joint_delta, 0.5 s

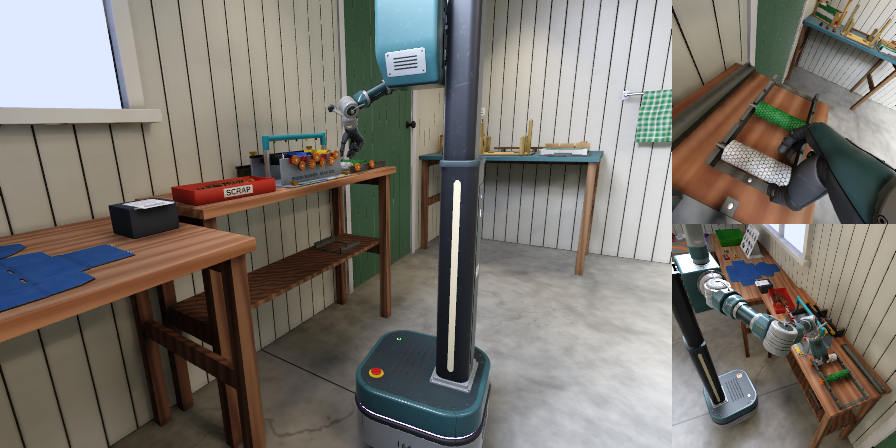R joints 83 74 -111 105 -131 75 -30, 484 -427 902, 32 12 -94, -13 -98 -17, 45, tips 16 17 124, 24 77 125, 7 77 126, -10 40 66, -21 39 59. Torso joints 764. Base. Camera -290 1073 1015, 47 -84 -25, -88 -48 -4

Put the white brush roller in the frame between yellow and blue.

R447455490433491446516499t500500500i500500500m500500500r500500500l500500500 B500500500
